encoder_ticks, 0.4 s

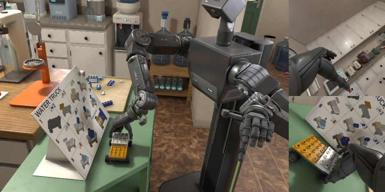R joints 104 -1 -123 90 72 -77 123, 527 24 51, -1 -4 -100, 89 -46 1, 49, tips 13 -2 104, 12 81 106, 5 37 62, -8 34 55, -18 33 50. L joints -35 62 55 139 1 -68 63, 420 519 337, 66 56 -50, -38 -32 -87, 81, tips 13 10 103, 18 -89 104, 3 -90 105, -11 -90 102, -24 -88 86. Torso joints 718. Base. Camera 811 808 690, -39 -79 -47, -91 42 4
3234,2035,643,3068,2863,1177,3442,49,13,-2,104,12,81,106,5,37,62,-8,34,55,-18,33,50,1654,2758,2675,3629,2058,1278,2764,81,13,10,103,18,-89,104,3,-90,105,-11,-90,102,-24,-88,86,718,0,0,2048

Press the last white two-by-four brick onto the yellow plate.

3272,2049,642,3099,2880,1193,3456,49,13,-3,104,13,81,106,5,37,63,-8,34,55,-18,33,50,1655,2758,2677,3629,2059,1278,2763,81,13,10,103,18,-89,104,3,-89,105,-11,-90,102,-24,-88,86,717,0,0,2048
